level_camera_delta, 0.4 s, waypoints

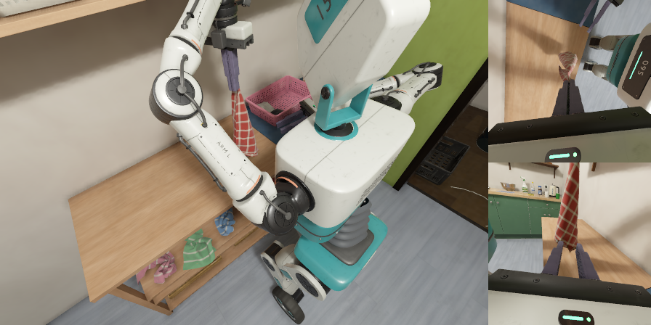R 99 586 694, -92 21 -33, -33 0 94, 30. L -61 337 606, 1 100 -2, 87 -2 -49, 2. Base. Camera 773, -7 75 66, 100 9 0

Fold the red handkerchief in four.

R500500500 L501499501495535504503 B500500500
